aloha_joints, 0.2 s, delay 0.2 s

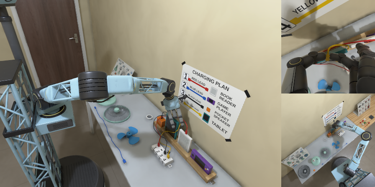R joints 65 62 70 95 111 -48 -44, 819 -268 218, 39 4 -92, -35 -92 -19, 7, tips 0 -18 157, 30 95 177, 0 13 159, -30 94 176. Torso joints 499. Base. Camera 206 -1011 940, 36 78 -52, 91 -41 2
[1.141, 1.082, 1.224, 1.654, 1.940, -0.839, -0.771, 0.05, 0.000, -0.018, 0.157, 0.030, 0.095, 0.177, 0.000, 0.013, 0.159, -0.030, 0.094, 0.176, 0.499, 0.000, 0.000, 0.000]

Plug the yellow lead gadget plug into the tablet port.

[1.197, 0.991, 1.140, 1.841, 1.594, -0.511, -0.528, 0.00, 0.000, -0.004, 0.149, 0.030, 0.095, 0.177, 0.000, -0.007, 0.147, -0.030, 0.095, 0.176, 0.500, 0.000, 0.000, 0.000]
